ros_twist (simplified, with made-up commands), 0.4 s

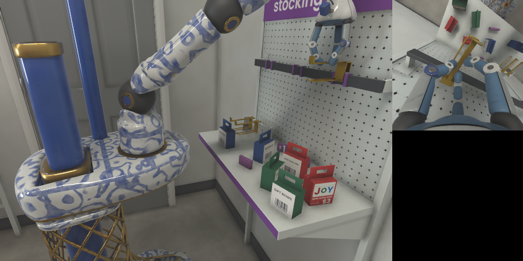R 534 -267 390, -4 -8 -100, 17 98 -9, 19, tips 0 -10 148, 18 11 147, -18 12 146. Base. Camera -79 -716 461, 39 84 -38, 90 -43 -2

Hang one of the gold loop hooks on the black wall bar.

twist: {linear: {x: 0.000, y: 0.000, z: -0.046}, angular: {x: 0.00, y: 0.00, z: 0.00}}
gripper: {position: 0.004}
thumb: {thumb_x: 0.000, thumb_y: 0.000, thumb_z: 0.000}
index: {index_x: 0.000, index_y: 0.000, index_z: 0.000}
middle: {middle_x: 0.000, middle_y: 0.000, middle_z: 0.000}
cmd_vel: {linear: {x: 0.000, y: 0.000}, angular: {z: 0.000}}
